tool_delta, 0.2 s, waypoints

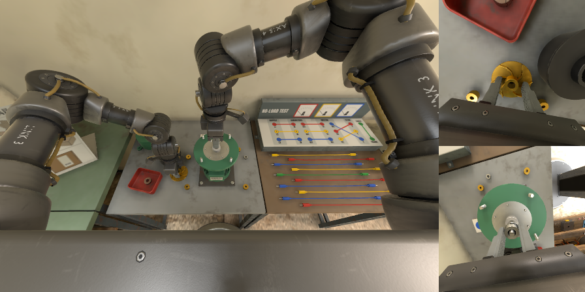R -12 427 321, 0 100 0, 0 0 -100, 28. L -198 644 305, 0 100 0, -1 0 100, 42. Base. Head 0 55. Camera 667, 0 82 57, 100 0 0

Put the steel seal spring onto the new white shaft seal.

R500500515500500500472 L500500500 B500500500
